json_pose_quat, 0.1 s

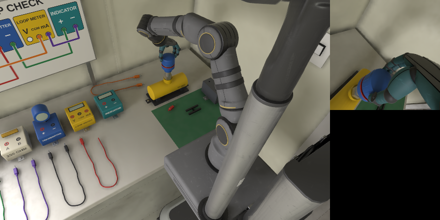R 540 -62 223, 1 2 -100, 4 -100 -2, 53, tips 13 4 105, 17 69 105, 4 70 105. Base. Camera -177 400 882, 54 -34 -77, -52 -85 0
{"arm": {"position": [0.540, -0.062, 0.223], "rotation": [0.008, -1.000, -0.018, -0.005], "gripper": 0.053, "thumb": [0.013, 0.004, 0.105], "index": [0.017, 0.069, 0.105], "middle": [0.004, 0.070, 0.105]}, "base": [0.000, 0.000, 0.000]}

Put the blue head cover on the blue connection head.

{"arm": {"position": [0.538, -0.061, 0.225], "rotation": [0.003, -0.962, 0.275, 0.001], "gripper": 0.038, "thumb": [0.015, 0.016, 0.104], "index": [0.018, 0.062, 0.105], "middle": [0.004, 0.066, 0.105]}}
